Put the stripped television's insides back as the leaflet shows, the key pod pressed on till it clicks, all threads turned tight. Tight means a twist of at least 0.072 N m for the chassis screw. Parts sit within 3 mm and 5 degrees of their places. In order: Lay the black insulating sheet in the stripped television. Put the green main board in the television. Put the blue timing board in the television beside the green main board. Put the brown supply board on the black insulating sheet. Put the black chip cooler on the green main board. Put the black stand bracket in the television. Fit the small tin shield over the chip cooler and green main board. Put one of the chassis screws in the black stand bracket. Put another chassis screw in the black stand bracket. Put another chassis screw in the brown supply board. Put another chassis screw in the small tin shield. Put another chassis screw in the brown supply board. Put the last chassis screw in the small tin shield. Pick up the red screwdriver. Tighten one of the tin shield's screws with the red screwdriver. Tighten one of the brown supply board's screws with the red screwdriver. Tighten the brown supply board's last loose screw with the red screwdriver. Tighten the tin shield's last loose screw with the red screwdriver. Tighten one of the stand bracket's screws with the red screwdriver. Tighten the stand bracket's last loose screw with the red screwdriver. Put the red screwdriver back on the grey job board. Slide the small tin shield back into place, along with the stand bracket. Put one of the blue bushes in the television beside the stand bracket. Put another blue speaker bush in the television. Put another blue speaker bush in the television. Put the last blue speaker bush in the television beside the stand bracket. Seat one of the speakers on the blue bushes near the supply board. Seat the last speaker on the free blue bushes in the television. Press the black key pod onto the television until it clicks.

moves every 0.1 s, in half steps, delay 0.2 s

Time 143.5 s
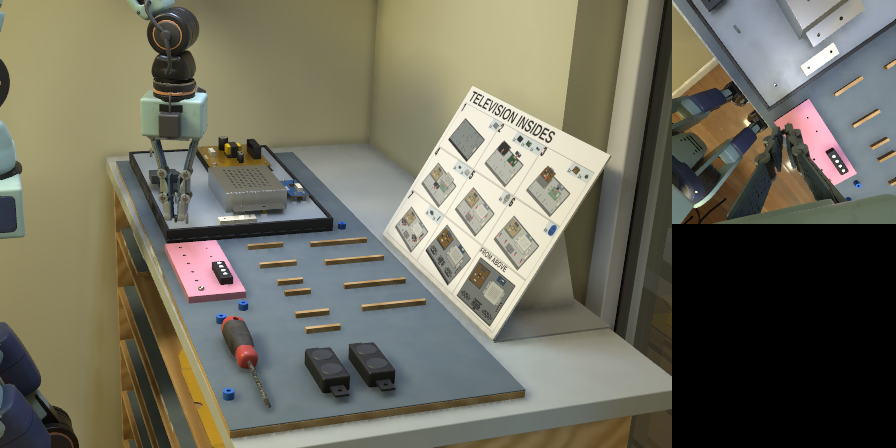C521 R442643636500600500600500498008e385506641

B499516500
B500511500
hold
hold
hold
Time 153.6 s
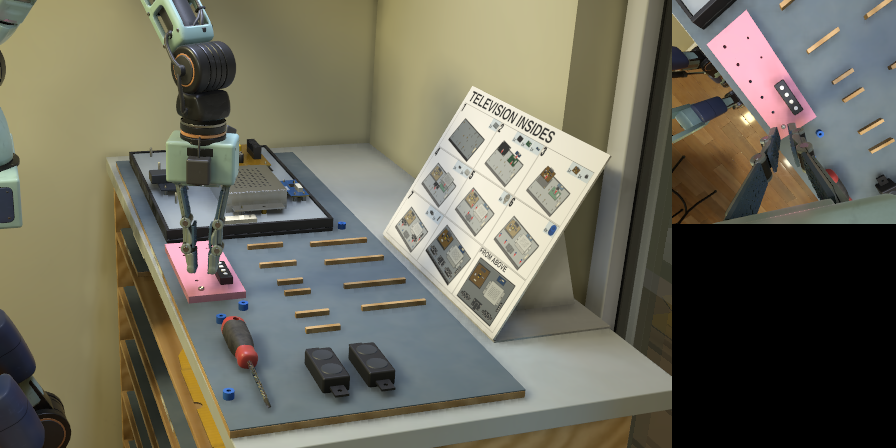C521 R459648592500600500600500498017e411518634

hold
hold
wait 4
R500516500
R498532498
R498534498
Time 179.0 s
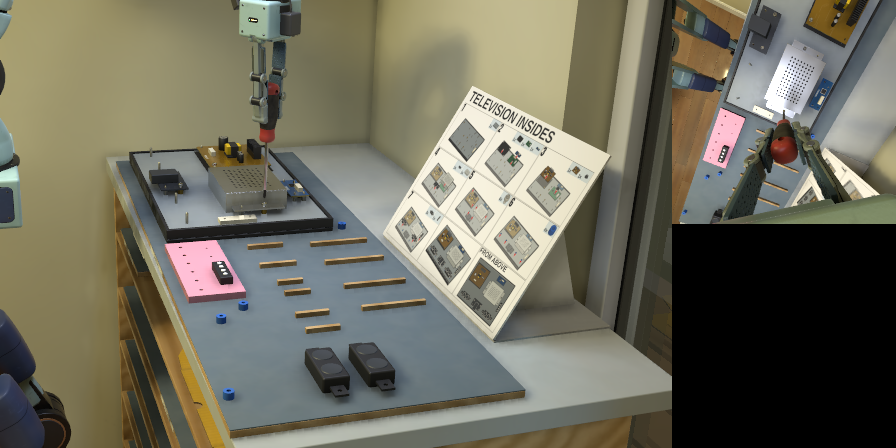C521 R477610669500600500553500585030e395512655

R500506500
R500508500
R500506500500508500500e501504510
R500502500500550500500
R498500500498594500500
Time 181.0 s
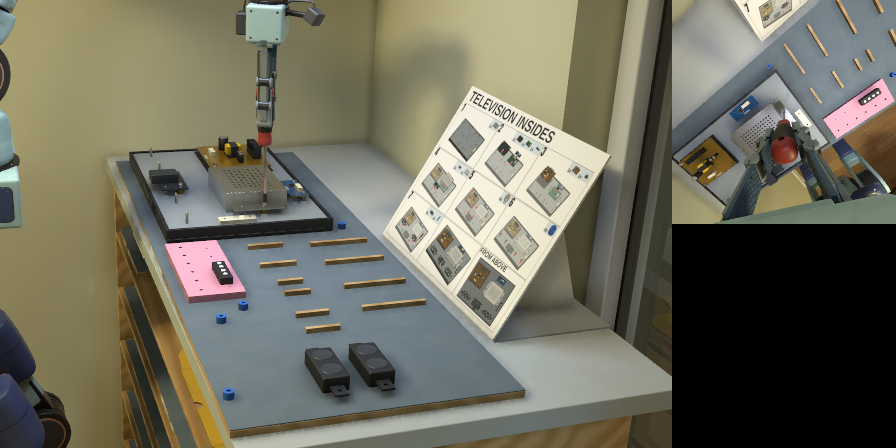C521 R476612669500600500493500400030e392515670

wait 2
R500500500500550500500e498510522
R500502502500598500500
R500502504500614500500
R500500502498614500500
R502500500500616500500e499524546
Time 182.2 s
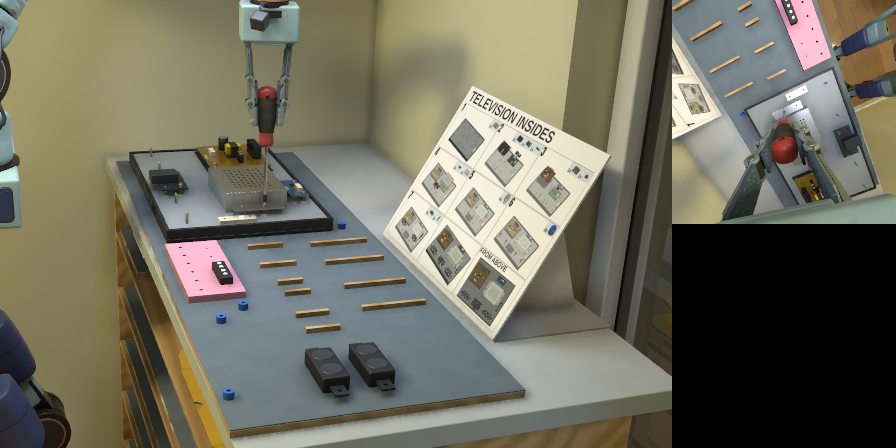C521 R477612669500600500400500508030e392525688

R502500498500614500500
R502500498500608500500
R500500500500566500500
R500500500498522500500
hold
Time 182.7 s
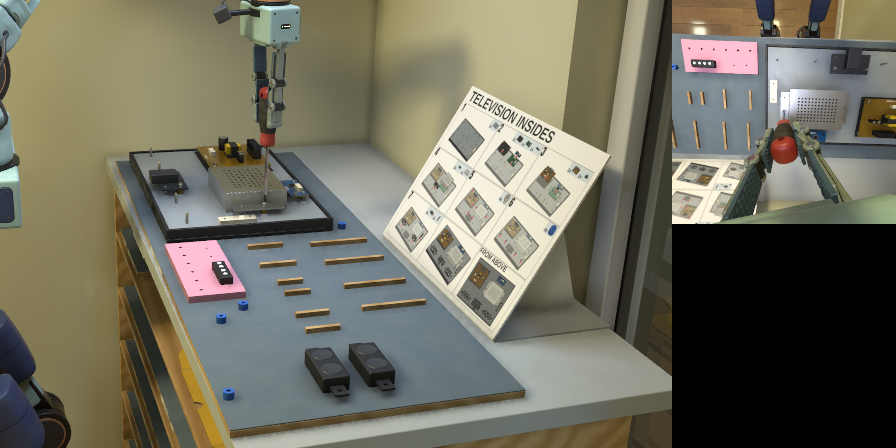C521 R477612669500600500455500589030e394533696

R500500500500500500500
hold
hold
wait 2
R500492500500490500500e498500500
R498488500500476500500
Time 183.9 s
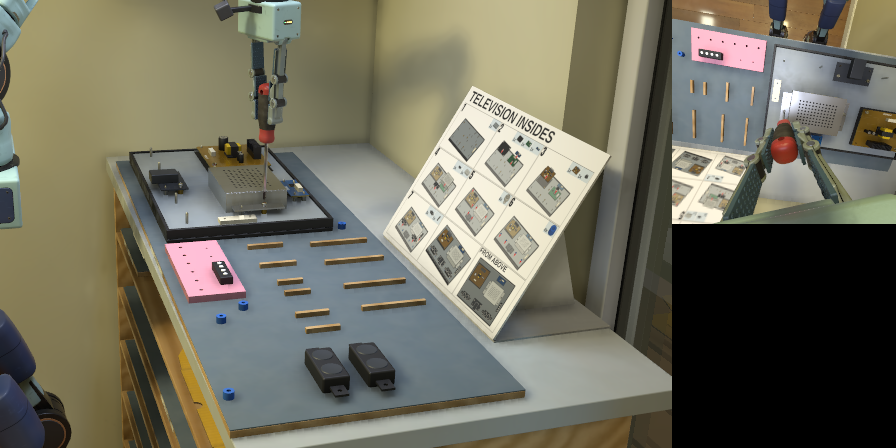C521 R477611669500600499420500560030e392529692

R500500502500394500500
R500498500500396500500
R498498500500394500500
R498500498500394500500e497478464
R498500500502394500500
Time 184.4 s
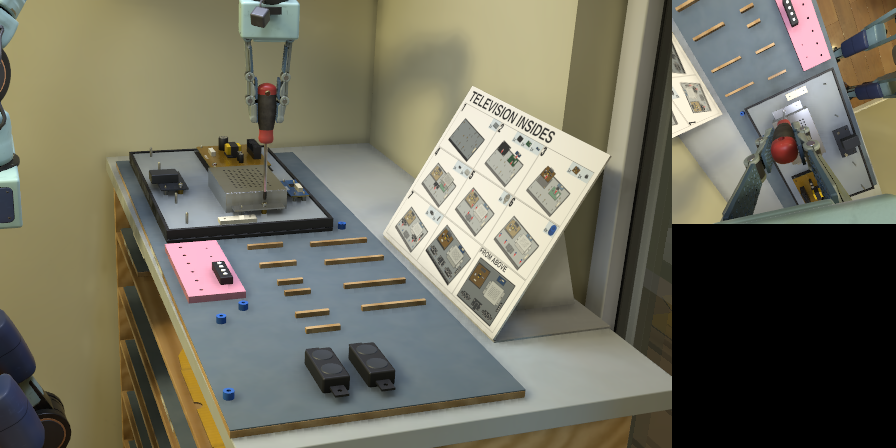C521 R476611669500600500406500465030e392520681

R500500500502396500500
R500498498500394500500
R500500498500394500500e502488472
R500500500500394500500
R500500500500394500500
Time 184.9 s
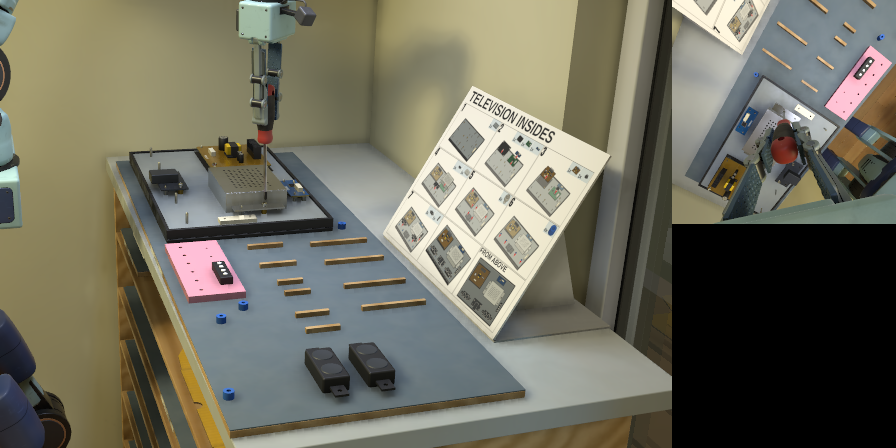C521 R476611669501600500480500402030e392516671

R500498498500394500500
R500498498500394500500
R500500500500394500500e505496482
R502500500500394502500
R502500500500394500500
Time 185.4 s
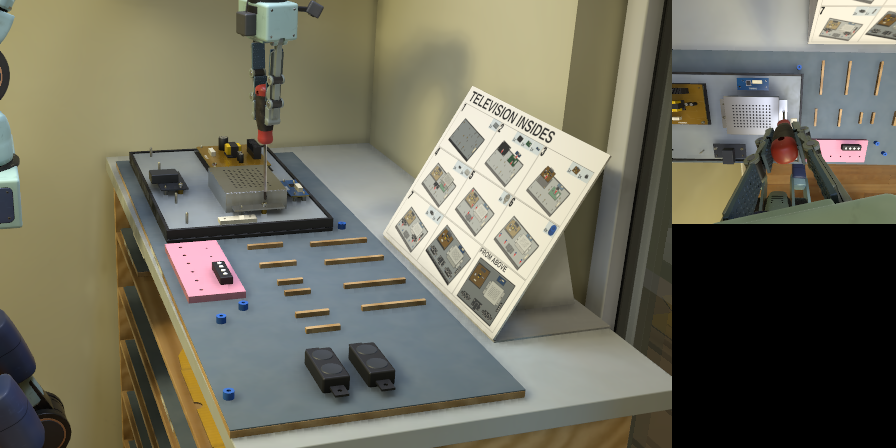C521 R476611669501600500572500431030e393513664

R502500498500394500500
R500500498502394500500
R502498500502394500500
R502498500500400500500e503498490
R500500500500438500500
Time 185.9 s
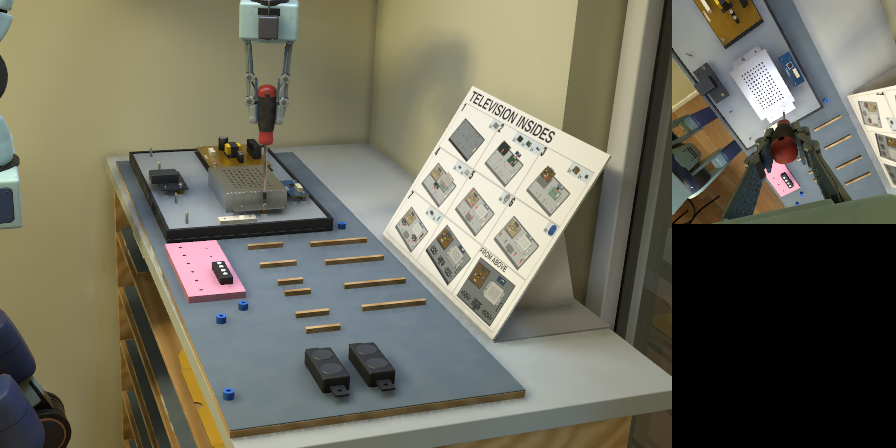C521 R477611669500600501597500525030e394512658

R500502502500480500500
R500500500
hold
R500500500500500500500
R500504500
R500506500
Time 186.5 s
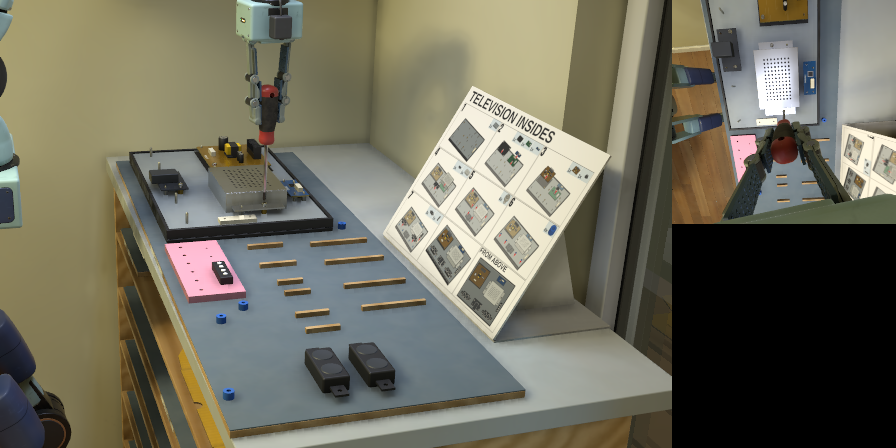C521 R477611669500600500587500550030e395512658

R500508500
R500506500500508500500
R498504500500548500500
R498502500500592500500
R498502500500612500500
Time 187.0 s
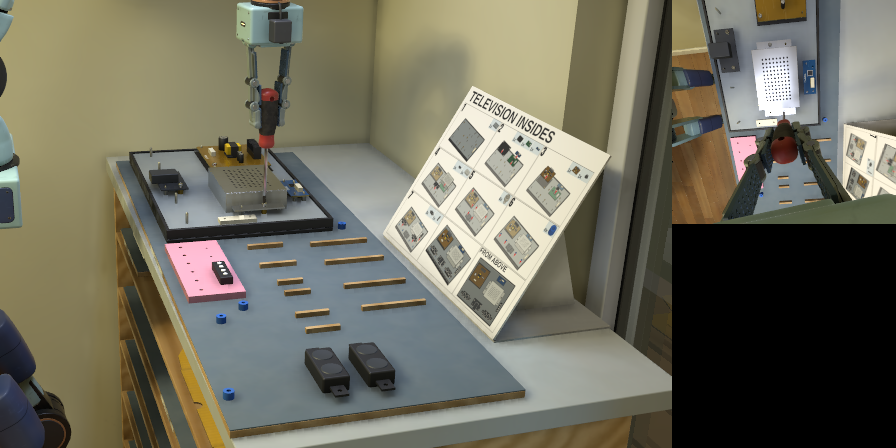C521 R477612669500600500593500536030e395512659

R498502500500614500500e494504525
R498502502500612500500
R500502502498616500500
R500502502500616500500
R500502502500614500500
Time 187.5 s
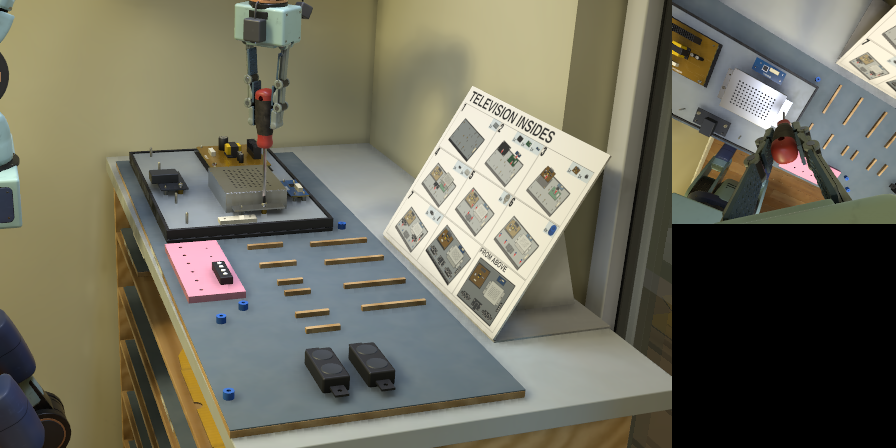C521 R476612669500600500576500435030e394514664

R500502502500616498500e494510532
R500502502500616498500
R500500502500614500500
R502500502500614500500
R502500502500616500500e497520540
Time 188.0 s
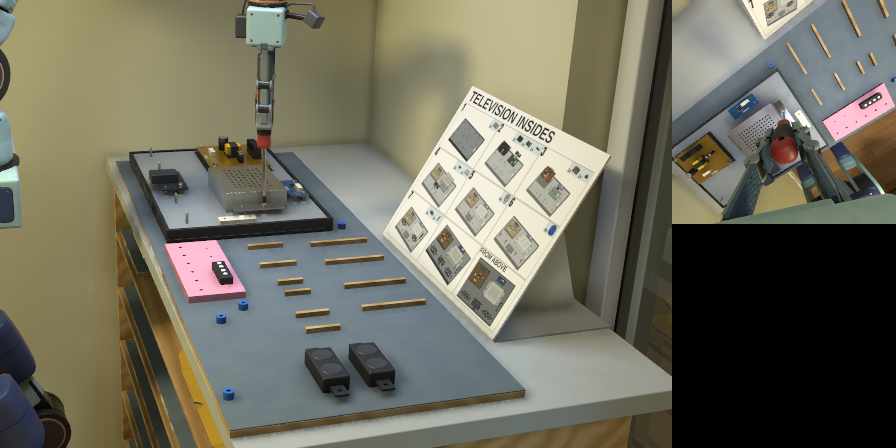C521 R476613669500600500477500403030e392516672

R502500502498614498500
R502500502498614498500
R502500500498614498500
R502500500500616498500e499528546
R502500500498614498500
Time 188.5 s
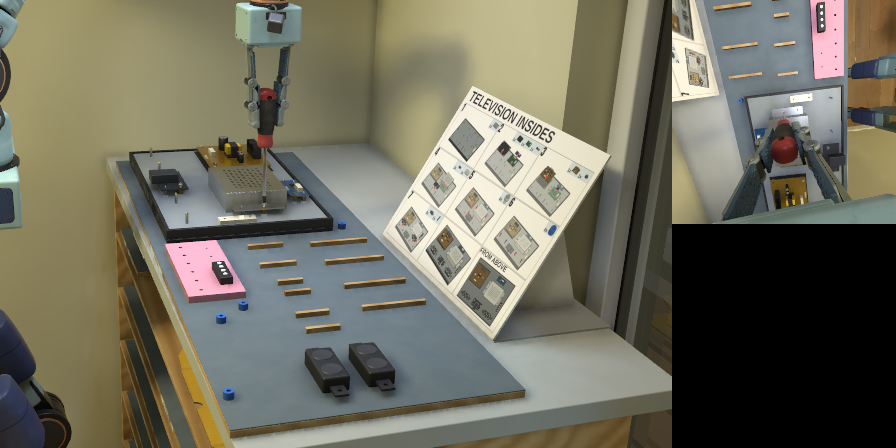C521 R477613669500600500403500476030e392522683

R502500502498614500500
R502500500498614500500
R500500498500616500500e505540544
R500500500498606498500
R500502502498564500500
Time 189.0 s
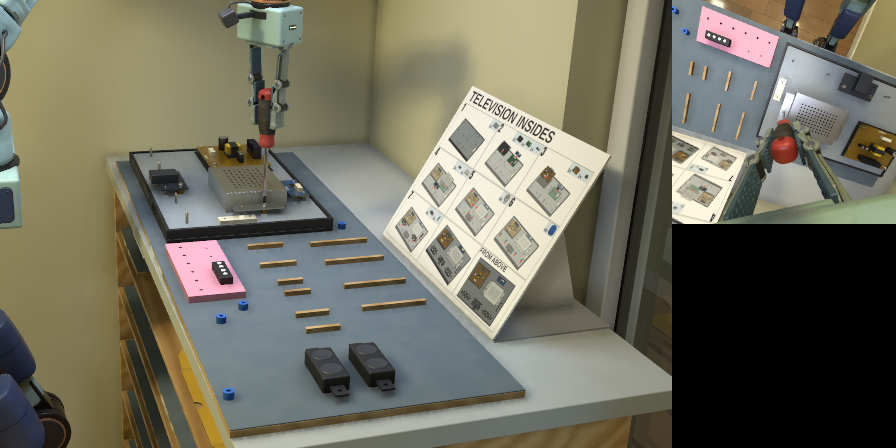C521 R477613669500600501435499576030e394531695

R500502500498522500500
hold
hold
R500494500500488500500
R500490500500474500500
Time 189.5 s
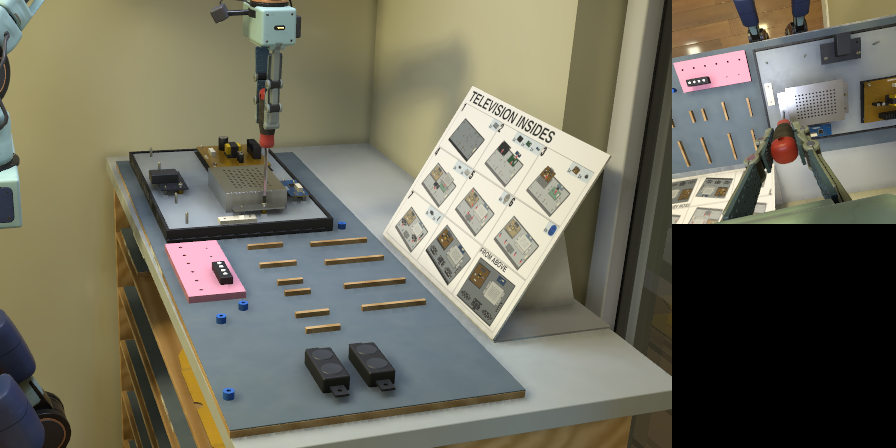C521 R477613669500600500459500591030e394535698

R500490500500456500500
R500496500500438500500
R500498500500418500500e496474474
R500500500500402500500
R500500500500396500500
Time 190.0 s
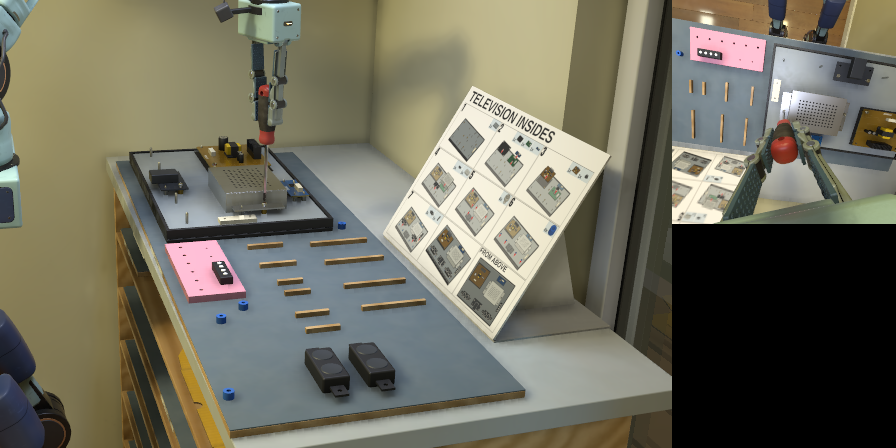C521 R477611669500600500420500560030e393529693

R498498500500396500500
R498498500502394500500e495472460
R498500500502396500500
R500500500500394500500
R498500498500392500500
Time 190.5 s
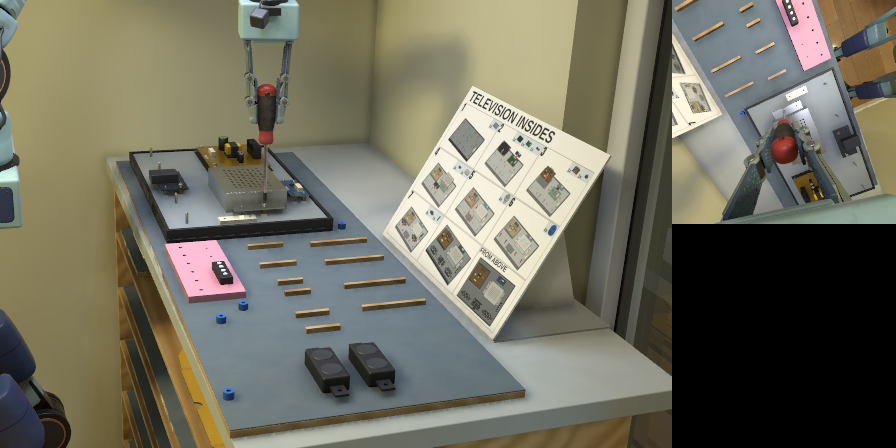C521 R477611669501600500406501466030e392521682

R500500498500394500500e502482466
R500500498500396500500
R500500500500394500500
R498498498500394500500
R500498498500394500500e504492474
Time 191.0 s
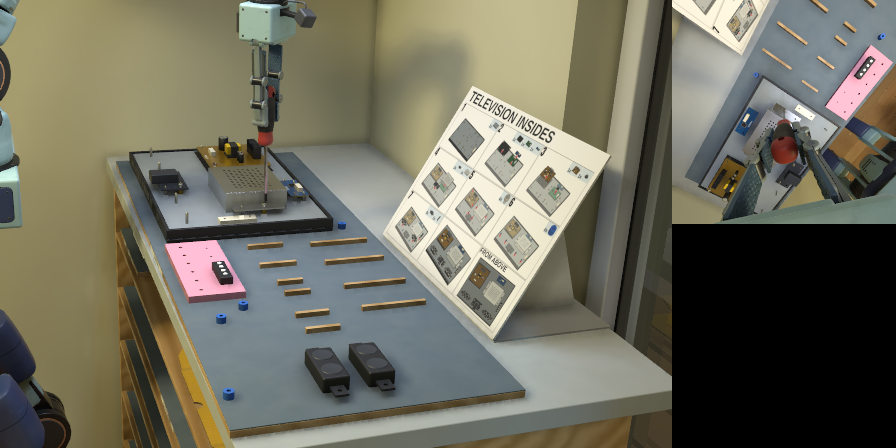C521 R476611669501600500480500402030e392516672

R500500500500394502500
R500500500500394502500
R502498498502394500500
R502500498502394500500
R500500500500396500500e503496486
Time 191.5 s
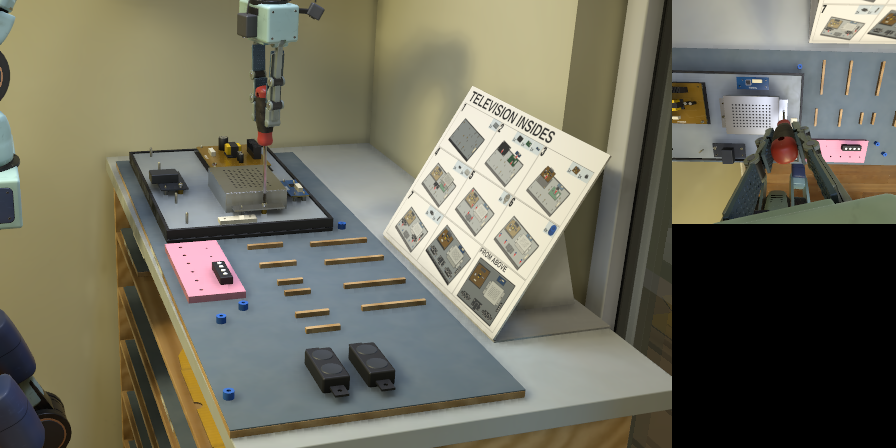C521 R477611669500600500573500431030e393513664

R500500502500394500500
R500500502500394500500
R502500498500394500500
R502498500502400500500
R502498500502438500500
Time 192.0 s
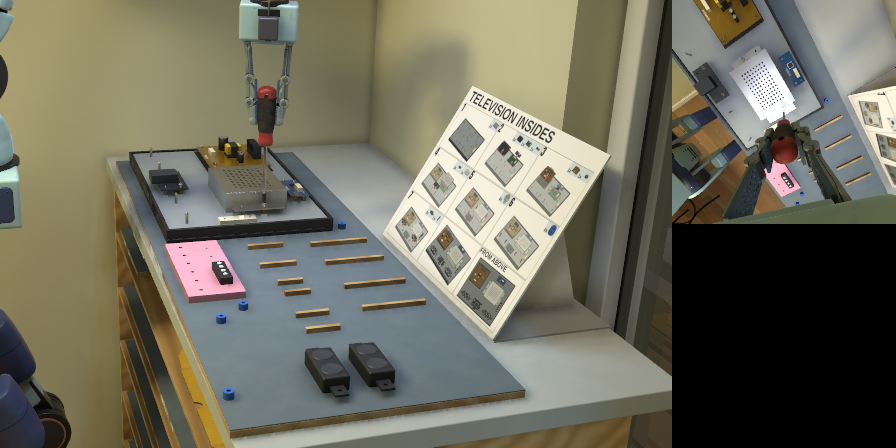C521 R477611669500600500597500525030e395512659

hold
hold
hold
R500504500
R500508500
R500508500
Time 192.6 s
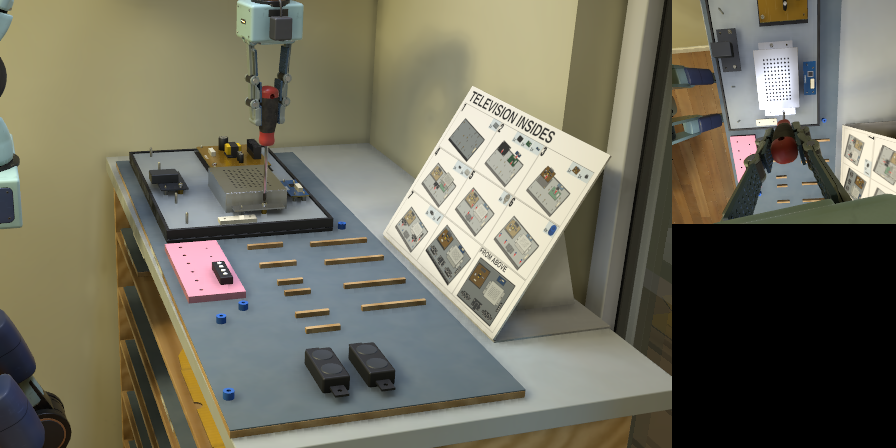C521 R477611669500600500587500550030e395512657

R498506498500506500500
R500506500500548500500
R498506500500592500500e496504522
R498506502498612500500
R498506502498616500500
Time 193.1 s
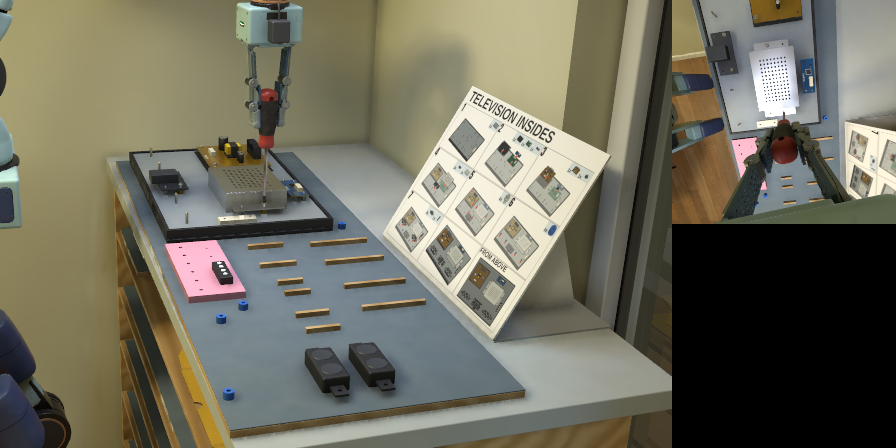C521 R477612668500600501596500527030e395513660

R500506500500616500500
R500506500500618500500
R500506502498616498500e494508530
R500506504498616498500
R500504502500614498500
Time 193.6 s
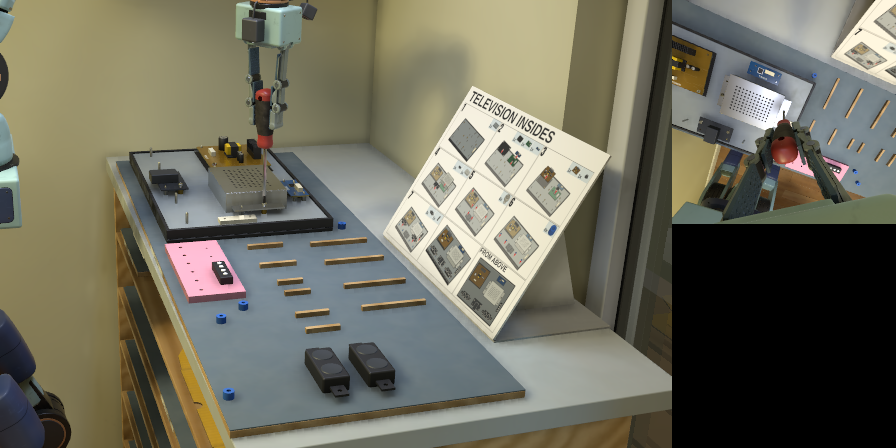C521 R477613669500600500568501427030e394514666

R500504502500618498500e494512532
R502504502500616498500
R502504502498616498500
R502504502500616498500e497518542
R502504502500616498500
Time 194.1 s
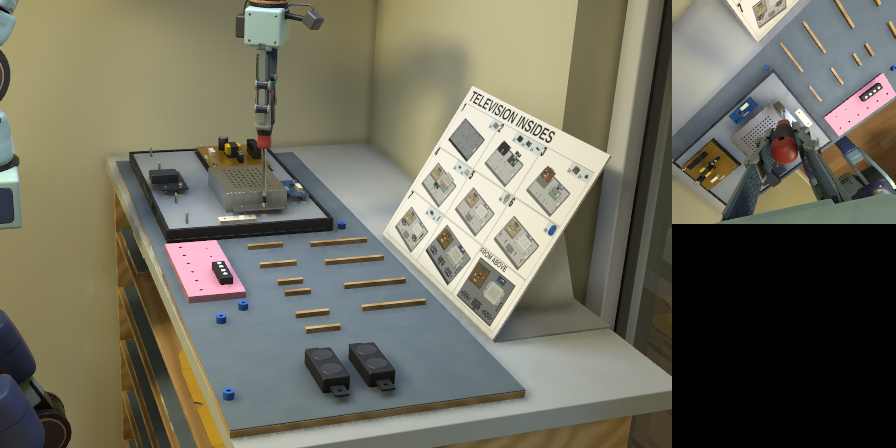C521 R476613669500600500467500406030e393517674

R502504502498616498500
R502504502498616500500
R502504500498618500500e501532548
R502504500498618498500
R502504500498616498500
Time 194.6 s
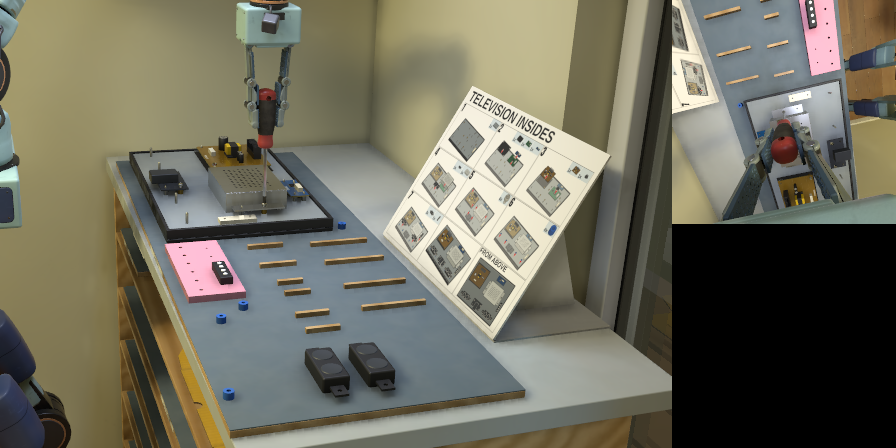C521 R477613669500600500401500486030e393524686

R502504500498616500500e503542548
R502504500498616500500
R500504502498608500500
R500504502498566498500
R500504500498524500500
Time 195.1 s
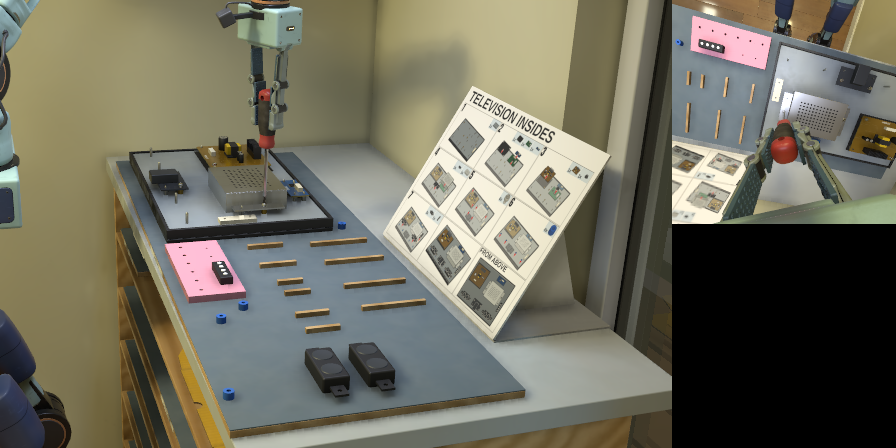C521 R477613669500600501442499581030e394534697

hold
hold
R500490500
R500474500
R500466500500494500500
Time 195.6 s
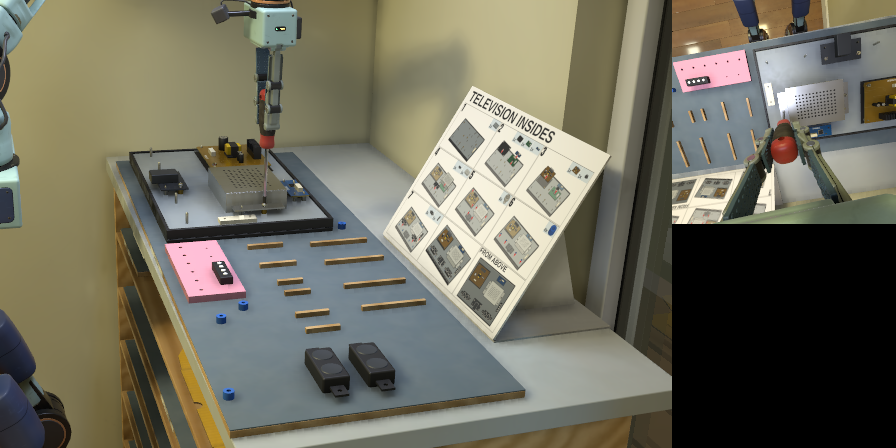C521 R477613669500600500459500591030e394535697

R500468500502480500500
R500480500500446500500e493478480
R500492500500410500500e492472472
R500496500500394500500e493466464
R500496498502392500500
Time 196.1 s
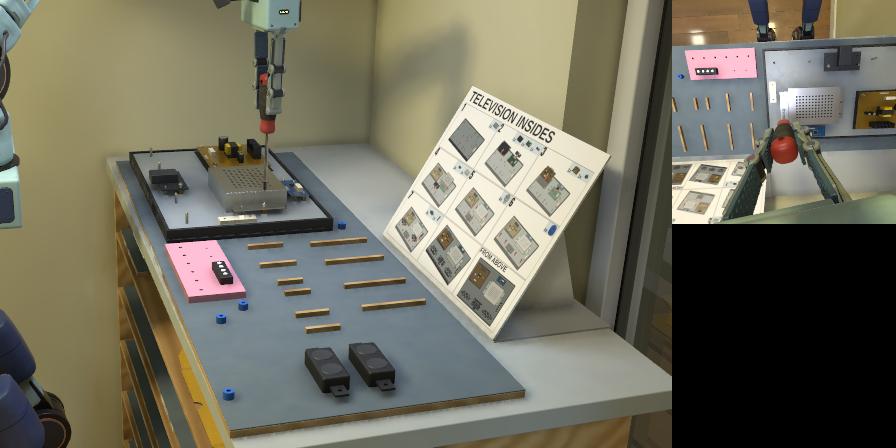C521 R477606669500600500434500575030e392529693

R498496500502390500500
R500496500502390500500
R500496500500392500500e497476462
R500496500500390500500
R500496502502392500500
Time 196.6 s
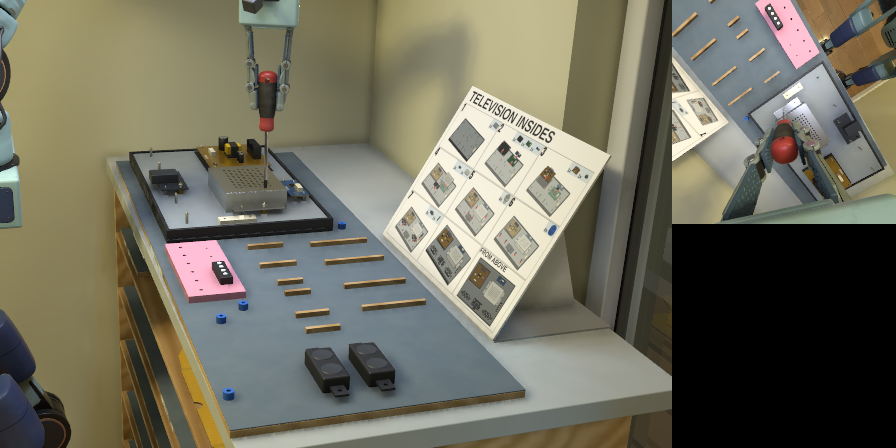C521 R477605669500600500402500481030e391520681

R500496500502392500500e502482466
R500496500500392500500
R498496500500390500500
R500496498500390500500
R502498498502390500500
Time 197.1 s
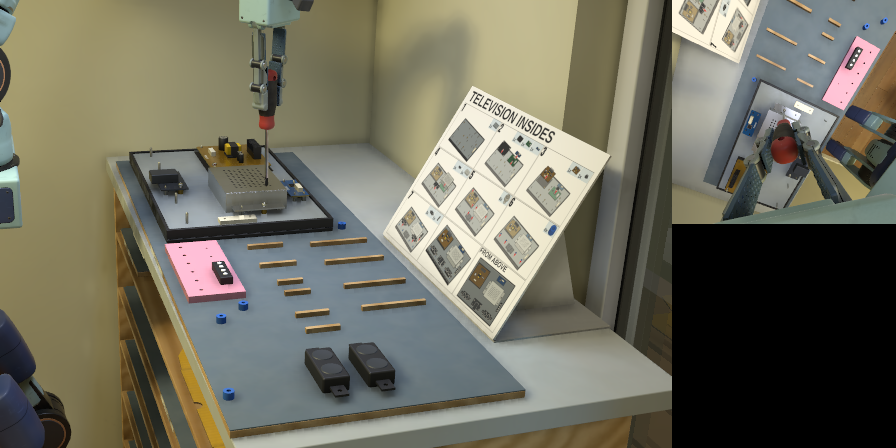C521 R477604669500600500467500406030e391515671

R502500500502392502500e504494478
R500500500500390500500
R500502500500390500500
R500502498500392500500
R500504500500390500500
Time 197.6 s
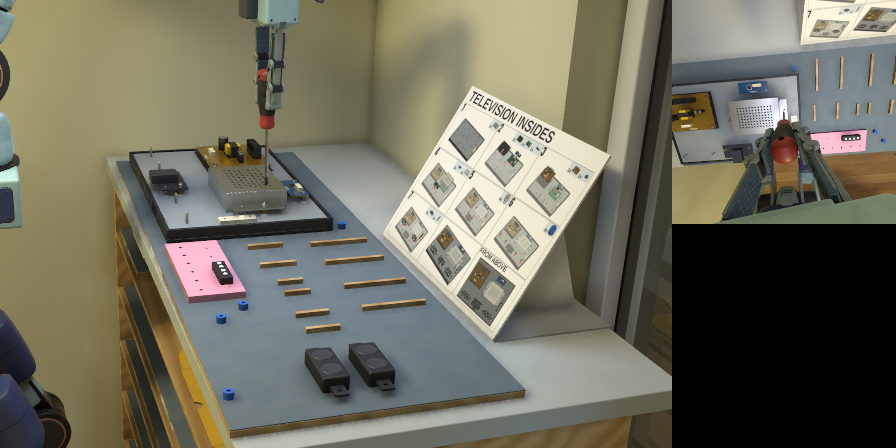C521 R477604669500600500565500424030e392513664

R500504500500390500500e501496486
R500502500500390500500
R500502500502392500500
R500502498502392500500
R500504500502394500500
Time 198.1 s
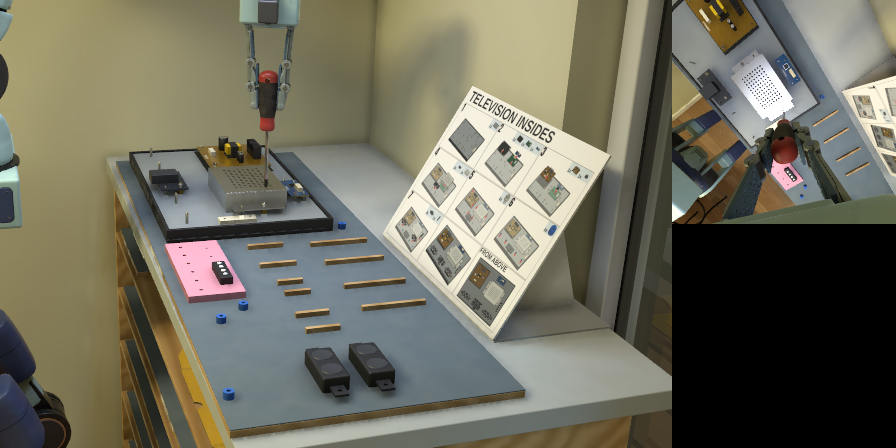C521 R477605669500600499598500518030e393512659

R500508500500410500500
R500512500500436500500
R498516500500464500500
R500518500e503504508
R500512502
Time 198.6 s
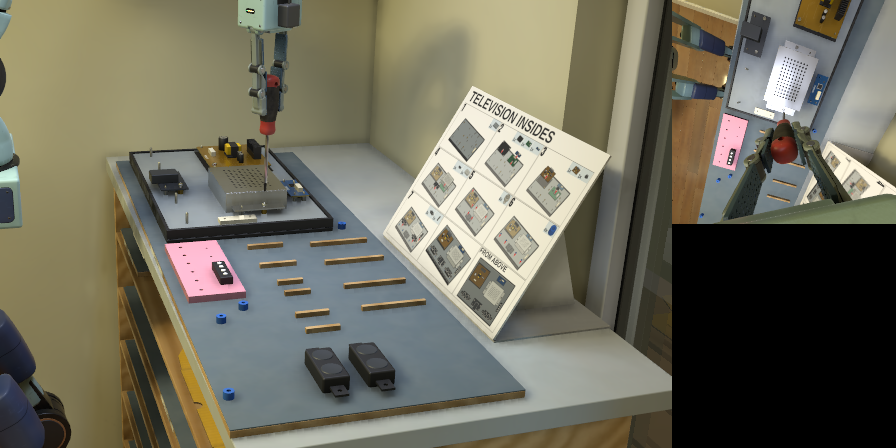C521 R477607669500600500555500583030e394511655

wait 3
R500500500
hold
hold
R500502500
R498502500
hold
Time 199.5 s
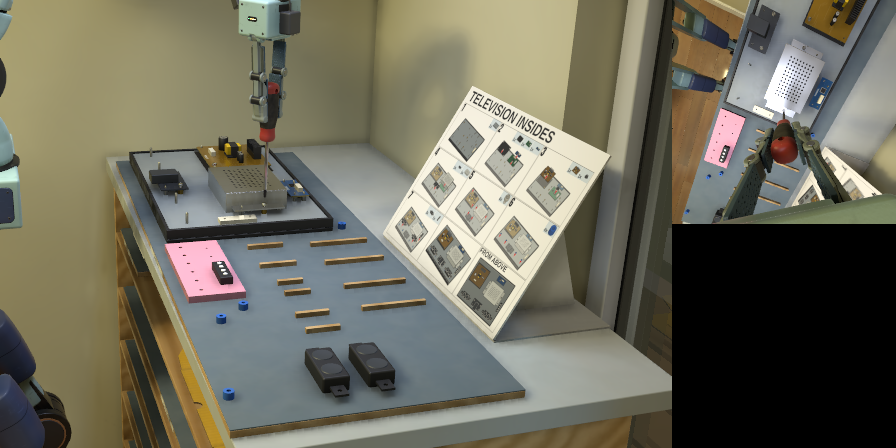C521 R477610669500600500554500584030e395512657

R500500500
hold
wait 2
R500502500
R500506500
R500508500
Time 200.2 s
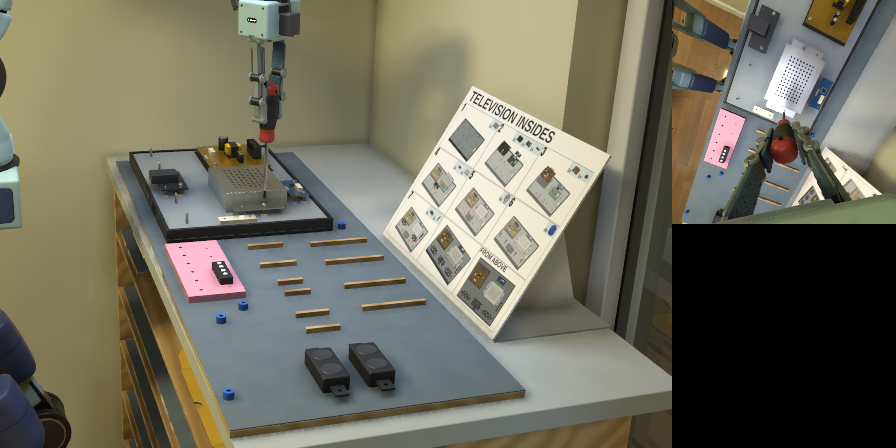C521 R477610669500600500554500584030e395512657

R500510500
R500510500
R500510500
R500510500
R500500500
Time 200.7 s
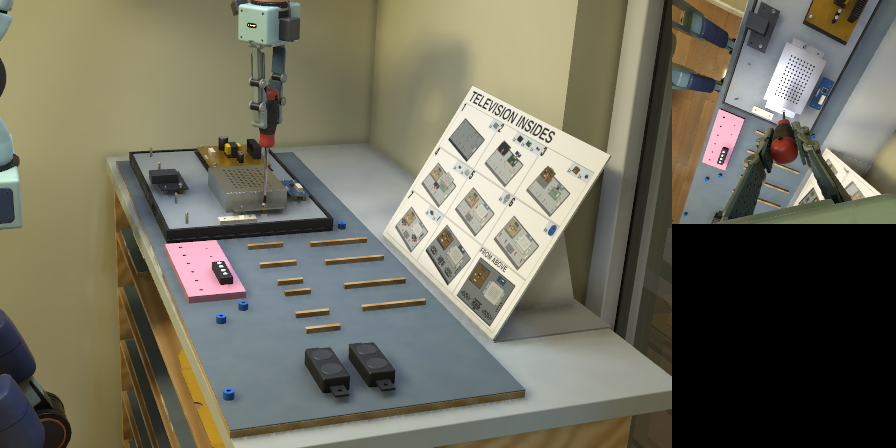C521 R477613669500600500554500584030e395512657

hold
hold
hold
hold
hold
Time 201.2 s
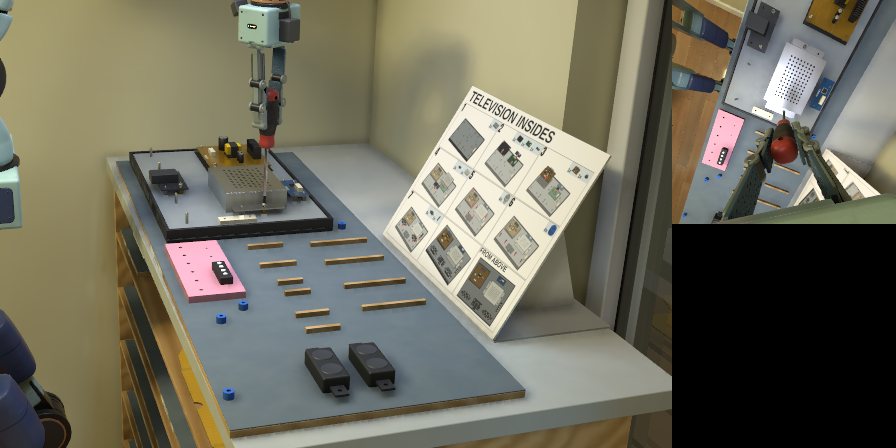C521 R477613669500600500554500584030e395512657

hold
R500502500500506500500
R500504500500548500500
R500504498500592500500
R498504500500612500500
R498504500500616500500
